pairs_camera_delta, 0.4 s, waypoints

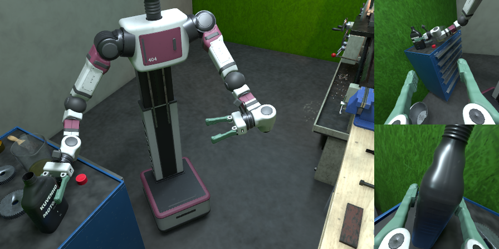R -452 231 887, -11 72 -68, -99 -4 12, 78. L 93 22 1045, -96 26 4, -14 -63 76, 88. Camera 1789, -5 -76 -64

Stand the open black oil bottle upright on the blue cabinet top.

R: position x=+0 y=-1 z=-1 rotation rx=+0.0 ry=-0.4 rz=-0.3 grip=-30 | L: position x=+0 y=+0 z=+0
